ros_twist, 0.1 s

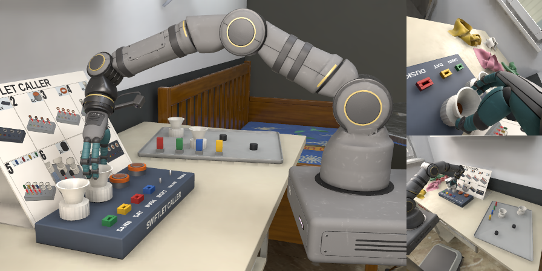R 576 3 107, 0 0 -100, 7 100 0, 53, tips 12 6 105, 20 72 106, 5 72 105. Base. Camera 314 853 395, 5 -97 -24, -100 -6 1

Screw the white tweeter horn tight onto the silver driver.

twist: {linear: {x: 0.001, y: 0.003, z: -0.002}, angular: {x: 0.00, y: 0.00, z: -1.99}}
gripper: {position: 0.037}
thumb: {thumb_x: 0.000, thumb_y: 0.000, thumb_z: 0.000}
index: {index_x: 0.000, index_y: 0.000, index_z: 0.000}
middle: {middle_x: 0.000, middle_y: 0.000, middle_z: 0.000}
cmd_vel: {linear: {x: 0.000, y: 0.000}, angular: {z: 0.00}}
